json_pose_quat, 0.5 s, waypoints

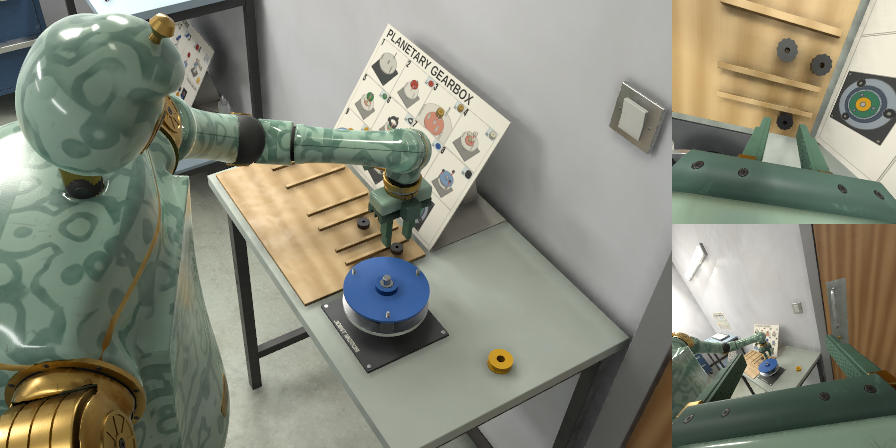R 414 -332 1318, 39 92 -7, 92 -39 -6, 110. L 450 443 853, -1 0 -100, 90 43 -1, 37. Base. Camera 256 -589 1867, 5 73 -69, 100 -7 0
{"right": {"position": [0.414, -0.332, 1.318], "rotation": [0.394, -0.621, -0.386, -0.557], "gripper": 0.110}, "left": {"position": [0.450, 0.443, 0.853], "rotation": [0.006, -0.532, -0.847, 0.003], "gripper": 0.037}, "base": [0.000, 0.000, 0.000]}

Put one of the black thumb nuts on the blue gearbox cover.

{"left": {"position": [0.453, 0.442, 0.823], "rotation": [0.008, -0.536, -0.844, -0.002]}}
